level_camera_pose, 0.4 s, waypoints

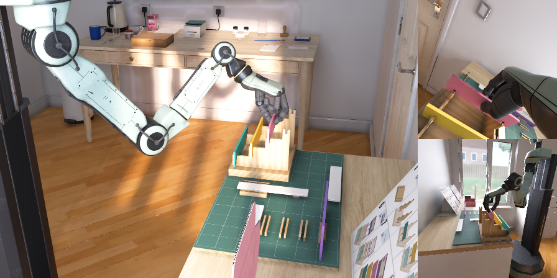R 197 622 1500, 17 98 -6, 95 -18 -26, 1, tips 20 45 148, 31 65 150, 8 65 149, -13 51 68. Base. Camera 793, -1 42 91, 100 2 0
R549655625517598494595482474001t500500500i500500500m500500500r500500500 B500500500

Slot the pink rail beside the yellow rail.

R549658625517598494595482474000t502514495i499494498m500495497
